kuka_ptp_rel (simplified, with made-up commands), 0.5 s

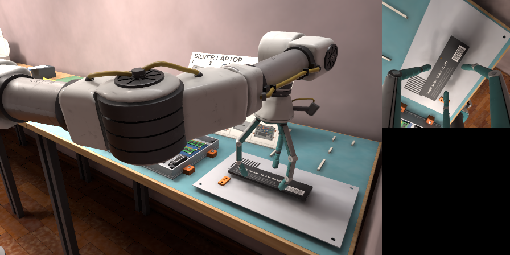R joints 96 85 -81 71 -93 97 -11, 471 -643 51, 0 0 -100, -100 5 0, 91, tips 0 -52 200, 45 26 199, -45 26 199. Torso joints 263. Base. Camera -113 -816 418, 76 52 -39, 56 -83 -1

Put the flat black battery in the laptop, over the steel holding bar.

PTP_REL {A1 -1.74, A2 0.20, A3 -0.74, A4 0.21, A5 0.68, A6 -2.38, A7 0.10}
GRIP(90.9)
